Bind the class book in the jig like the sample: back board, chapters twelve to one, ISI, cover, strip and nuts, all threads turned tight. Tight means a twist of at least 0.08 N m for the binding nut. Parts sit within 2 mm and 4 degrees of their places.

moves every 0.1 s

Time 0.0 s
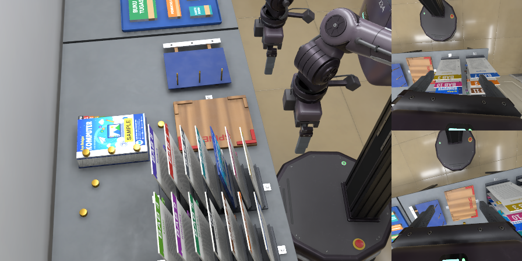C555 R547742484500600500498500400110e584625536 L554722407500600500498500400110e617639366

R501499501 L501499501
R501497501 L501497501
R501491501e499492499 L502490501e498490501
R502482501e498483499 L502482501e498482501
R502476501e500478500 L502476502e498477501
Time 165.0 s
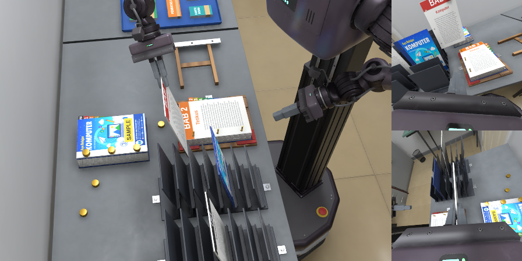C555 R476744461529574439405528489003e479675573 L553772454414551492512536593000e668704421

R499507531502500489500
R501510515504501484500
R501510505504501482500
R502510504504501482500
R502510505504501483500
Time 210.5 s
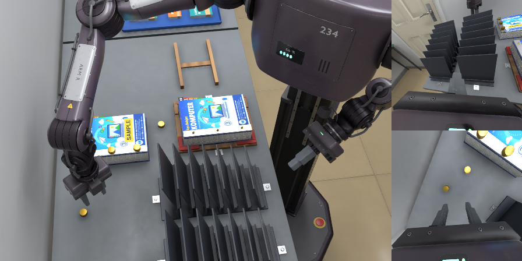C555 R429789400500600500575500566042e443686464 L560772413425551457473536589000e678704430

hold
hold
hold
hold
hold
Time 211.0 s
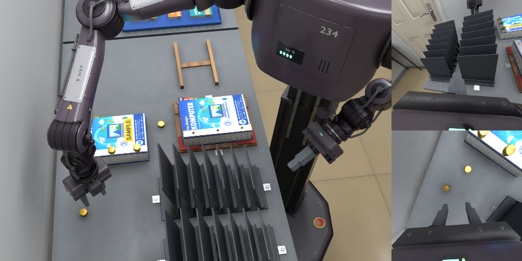C555 R429790399500600500575500566042e443686463 L559772412425551457473535589000e678704430

hold
R499501501500502500500
R497504500500505500500 L501500500
R494509499500509500500
R491512499500512500500
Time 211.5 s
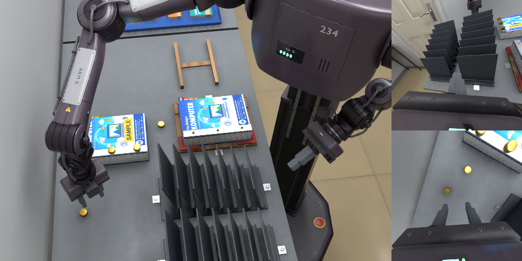C555 R427793399500600500582500558042e444687462 L560772412425551457473535589000e678704430

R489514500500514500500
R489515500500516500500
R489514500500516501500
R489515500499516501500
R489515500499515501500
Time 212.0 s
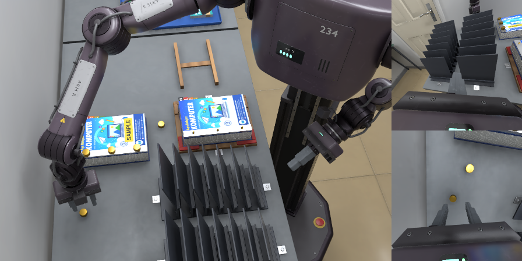C555 R420802399500600500595500531042e446693457 L559772412425551457473535589000e678704430

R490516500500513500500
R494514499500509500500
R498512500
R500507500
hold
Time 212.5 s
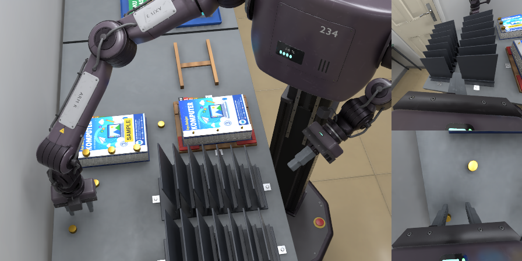C555 R417808399500600500598500521042e449698452 L559772412425551457473535589000e678704430

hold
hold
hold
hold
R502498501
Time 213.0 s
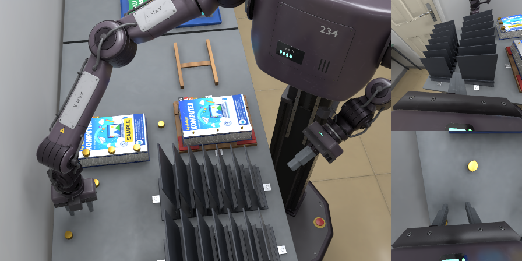C555 R417808399500600500598500521042e449698452 L559772412425551457473535589000e678704430

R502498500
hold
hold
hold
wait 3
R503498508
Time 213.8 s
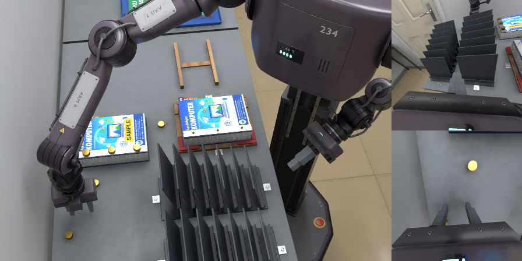C555 R418808399500600500598500521042e449698452 L559772412425551457473535589000e678704430

R505497517
R507495530
R510493539
R511493544
R510495542500499500500e494485538
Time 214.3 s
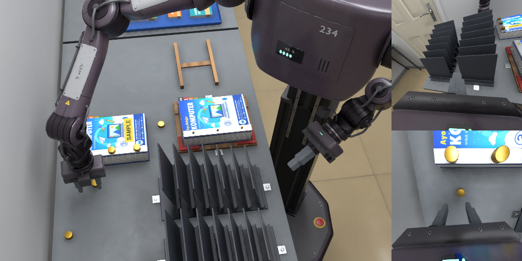C555 R422805418499600500598501521042e444693472 L559772413425551457473536589000e678704430

R507502527
R504509510
R502508502
hold
hold
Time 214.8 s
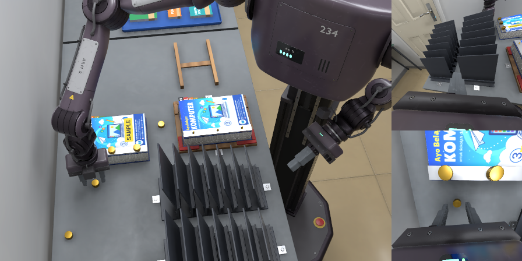C555 R423808422500600500598500522042e444692476 L559772412425551457473535589000e678704430

hold
hold
hold
hold
hold
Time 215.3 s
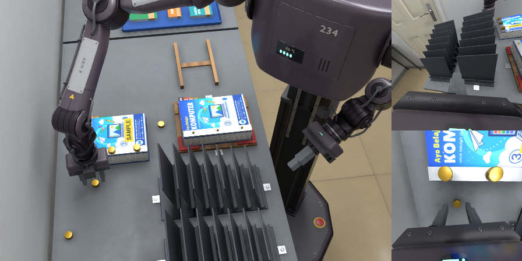C555 R423808423500600500598500522042e444692477 L559772412425551457473535589000e678704430

hold
hold
R502504501
R502509501
R502511501
R501510500
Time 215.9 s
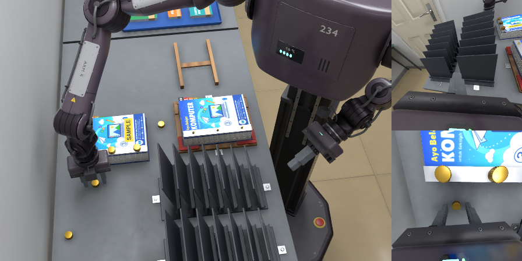C555 R423812423500600500598500522042e445694475 L559772412425551457473536589000e678704430

hold
R502501501
hold
hold
R501498500500500500460
